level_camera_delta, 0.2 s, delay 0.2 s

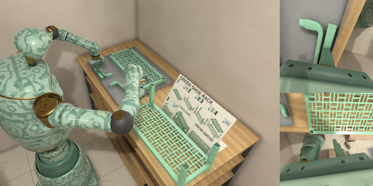R -38 809 783, -1 100 -1, 74 -1 -68, 42. L -338 1000 1338, 0 100 -1, -85 0 -53, 0. Base. Camera 1825, -1 68 73, 100 1 0

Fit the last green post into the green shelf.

L500506500500500500500
